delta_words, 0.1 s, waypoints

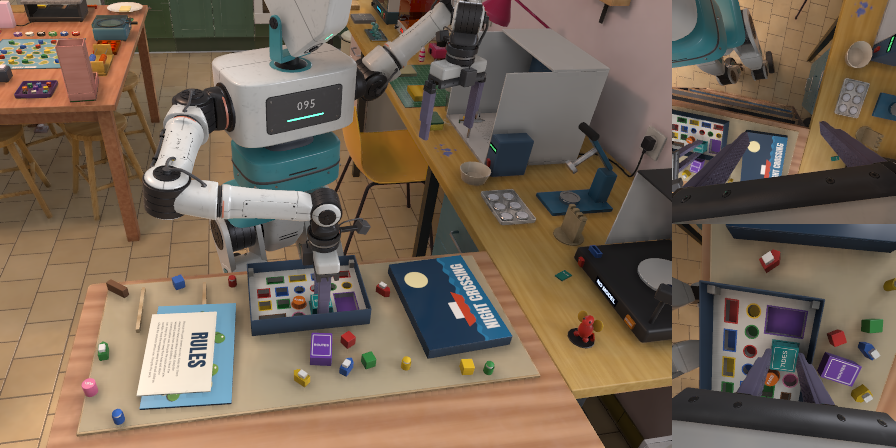R 8 879 859, 0 100 0, 17 0 -99, 44. L 295 595 1171, 0 100 0, 86 0 51, 128. Base. Camera 931, 3 61 79, 100 -5 0

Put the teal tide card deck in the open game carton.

R down 5 ccw 1 close 4 L right 0 B500500500
